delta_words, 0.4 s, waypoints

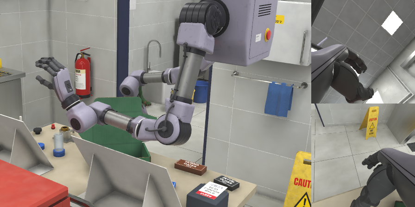R -85 727 1976, -38 90 22, 90 31 30, 96, tips 15 -12 123, 26 105 124, 5 106 125, -16 106 122, -40 102 103. L -374 343 1406, -92 -24 31, -25 97 2, 43, tips 15 -18 124, 23 -75 125, 5 -76 125, -13 -76 122, -34 -77 109. Base. Camera 857, 1 30 95, 100 -4 0

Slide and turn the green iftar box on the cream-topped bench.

R away 1 L right 0 tipaway 0 close 1t500500500i500500500r500500500l500500500 B520422535
